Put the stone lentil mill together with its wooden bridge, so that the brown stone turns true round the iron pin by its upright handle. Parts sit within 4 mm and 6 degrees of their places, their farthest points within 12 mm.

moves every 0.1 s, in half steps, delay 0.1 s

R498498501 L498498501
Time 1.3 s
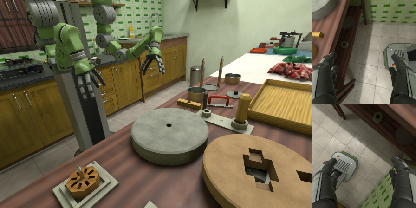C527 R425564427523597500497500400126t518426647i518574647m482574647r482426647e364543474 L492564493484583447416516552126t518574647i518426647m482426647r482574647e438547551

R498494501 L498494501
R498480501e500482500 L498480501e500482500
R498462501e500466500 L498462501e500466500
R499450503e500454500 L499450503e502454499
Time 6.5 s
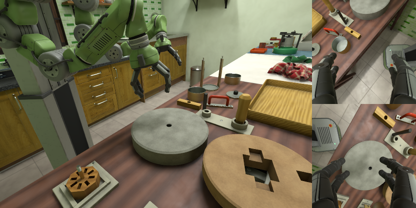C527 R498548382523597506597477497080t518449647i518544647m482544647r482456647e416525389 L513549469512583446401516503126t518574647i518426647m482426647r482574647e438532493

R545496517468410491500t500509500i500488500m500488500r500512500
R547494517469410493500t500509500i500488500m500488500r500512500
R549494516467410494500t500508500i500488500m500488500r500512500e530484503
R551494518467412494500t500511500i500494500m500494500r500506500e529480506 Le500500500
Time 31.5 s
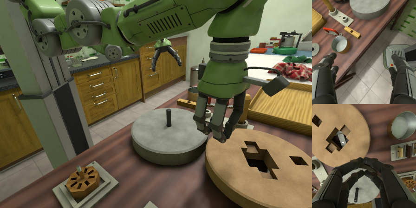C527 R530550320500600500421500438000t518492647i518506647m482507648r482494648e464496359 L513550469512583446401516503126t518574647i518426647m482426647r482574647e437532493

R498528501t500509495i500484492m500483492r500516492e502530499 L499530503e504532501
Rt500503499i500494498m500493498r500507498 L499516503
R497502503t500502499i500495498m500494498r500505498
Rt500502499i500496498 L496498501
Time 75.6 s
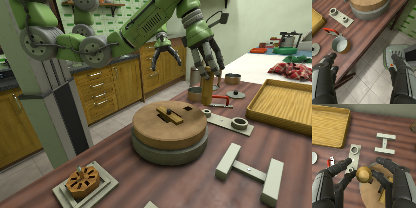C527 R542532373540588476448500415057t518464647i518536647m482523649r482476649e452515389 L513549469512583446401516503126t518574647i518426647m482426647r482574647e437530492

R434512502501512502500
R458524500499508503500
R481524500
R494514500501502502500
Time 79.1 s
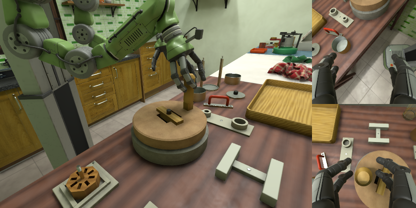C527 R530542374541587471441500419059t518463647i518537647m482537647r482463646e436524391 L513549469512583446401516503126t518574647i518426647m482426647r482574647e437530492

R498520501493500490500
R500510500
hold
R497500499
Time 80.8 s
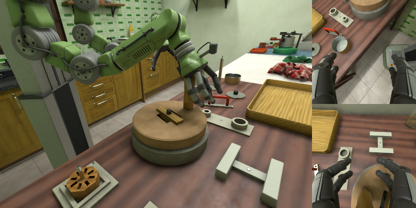C527 R541551365547582466441500419060t518462647i518538647m482538647r482462646e441528389 L513549469512583446401516503126t518574647i518426647m482426647r482574647e437530492

R496534499
R497540499
R497548497
R494554495
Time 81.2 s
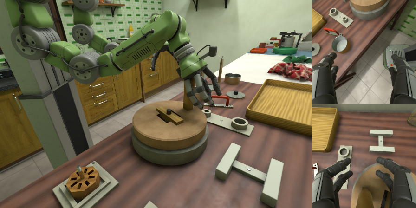C527 R541553366546583468441501419060t518462647i518538647m482538647r482462646e441528389 L513548470512583446401516503126t518574647i518426647m482426647r482574647e437530492

R492558496
R494556495
R494552495
R494546495
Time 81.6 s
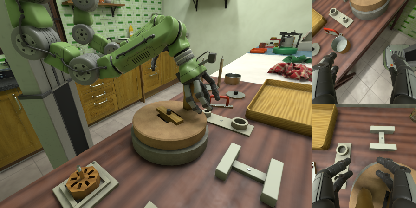C527 R540557366545584469441501419060t518462647i518538647m482538647r482462646e440529389 L513549470512583446401516503126t518574647i518426647m482426647r482574647e437530492

R494542495
hold
hold
hold
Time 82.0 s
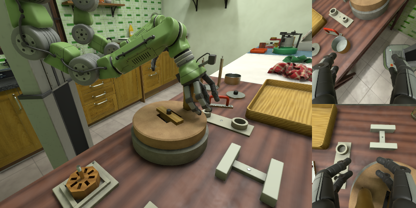C527 R540558366544584469441501419060t518462647i518538647m482538647r482462646e440530389 L513549470512583446401516503126t518574647i518426647m482426647r482574647e437530492

R496536493t500494500i500505500m500506500r500494500
R498528494t500489500i500511500m500511500r500488500
R503512495t500486500i500514500m500515500r500485500
R503492497m500511500
R488464508
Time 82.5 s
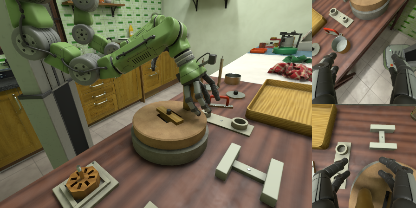C527 R540558366544584469441501419078t518452647i518547647m482547647r482453647e440529389 L513549470512583446401516503126t518574647i518426647m482426647r482574647e437530492

R467438521
R445426538
R429428549
R422430553
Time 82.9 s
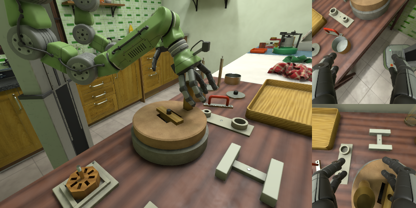C527 R535547370546582467441500419089t518447647i518552647m482553647r482447646e436528390 L514549469512583446401516503126t518574647i518426647m482426647r482574647e437530492

R424434553
R430438551
R435442547
R445452540
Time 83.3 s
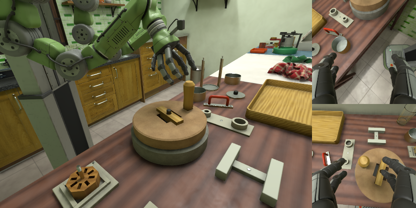C527 R520533381547581466441500419089t518447647i518552647m482553647r482447646e426525393 L513549469512583446401516503126t518574647i518426647m482426647r482574647e437530493

R457462530
R472476517
R484488509
hold
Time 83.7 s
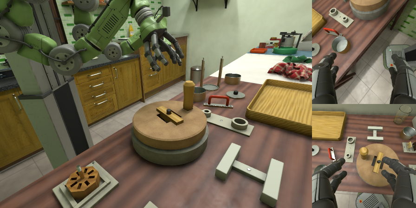C527 R511525387547581466441500419089t518447647i518552647m482553647r482447646e422521393 L513549469512583446401516503126t518574647i518426647m482426647r482574647e437530492

hold
R498498501
hold
hold
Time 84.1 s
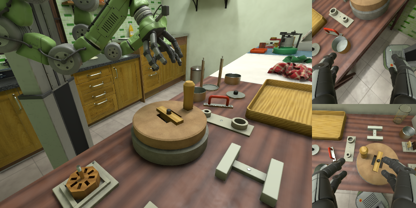C527 R510525388547582466441500419089t518447647i518552647m482553647r482447646e422520393 L514549469512583446401516503126t518574647i518426647m482426647r482574647e437530492

hold
hold
hold
hold
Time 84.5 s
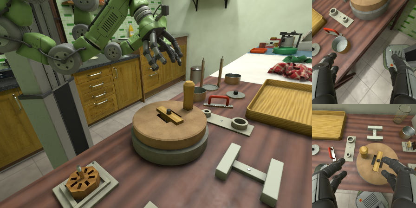C527 R510525388547582466441500419089t518447647i518552647m482553647r482447646e422520393 L513549469512583446401516503126t518574647i518426647m482426647r482574647e437530492

hold
hold
hold
hold
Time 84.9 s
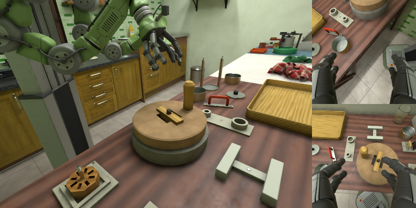C527 R510525388547582466441500419089t518447647i518552647m482553647r482447646e422520393 L513549469512583446401516503126t518574647i518426647m482426647r482574647e437530492

done
